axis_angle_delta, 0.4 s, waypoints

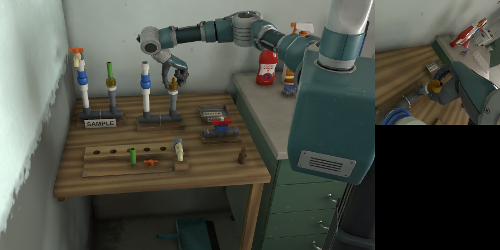R 554 -424 185, 0 -1 -100, -59 -81 1, 36, tips 19 19 124, 23 69 125, 6 70 125, -11 43 56, -22 42 51. Base. Camera 131 734 793, 25 -80 -54, -95 -32 3

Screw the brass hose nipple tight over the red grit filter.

position: 0.1 0.1 0.0; rotation: 0.01 0.00 1.00 49.2; gripper: 3.8; thumb: -0.2 0.0 0.0; index: 0.0 0.2 0.0; middle: 0.0 0.3 0.0; ring: 0.0 0.0 0.0; little: 0.0 0.0 0.0
base: 0.0 0.0 0.0
